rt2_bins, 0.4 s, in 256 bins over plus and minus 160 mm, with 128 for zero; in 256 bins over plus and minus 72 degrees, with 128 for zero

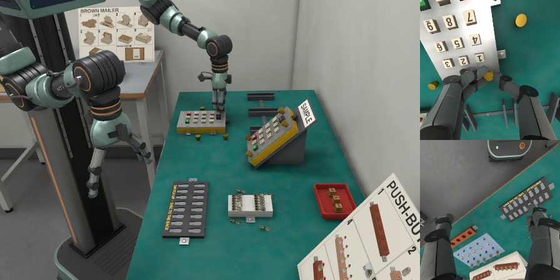R 476 -203 202, 0 0 -100, 0 100 0, 126, tips 0 -75 146, 12 74 147, -12 74 147. L 306 406 53, 0 0 -100, -36 93 -1, 8, tips 0 13 145, 12 -11 146, -12 -11 147. Base. Camera 1031 -570 679, -53 66 -54, 79 61 -4

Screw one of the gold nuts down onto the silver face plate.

0 128 128 128 128 128 128 0 128 128 128 128 128 128 128 128 128 130 128 128 129 128 43 255 128 128 128 128 128 128 128 128 128 128 128 128
